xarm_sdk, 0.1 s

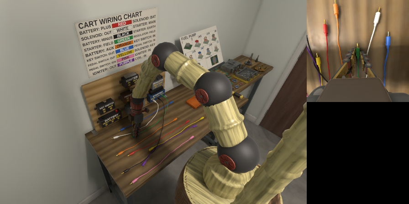R 609 -77 902, -4 20 -98, 97 -23 -9, 16. Camera 45 434 1833, 47 -59 -65, -78 -63 1
arm.set_servo_cartesian([609.4, -77.1, 902.2, -175.0, -10.5, 75.5])
arm.set_gripper_position(101)

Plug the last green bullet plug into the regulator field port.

arm.set_servo_cartesian([609.6, -76.2, 899.7, -175.2, -10.9, 75.5])
arm.set_gripper_position(0)
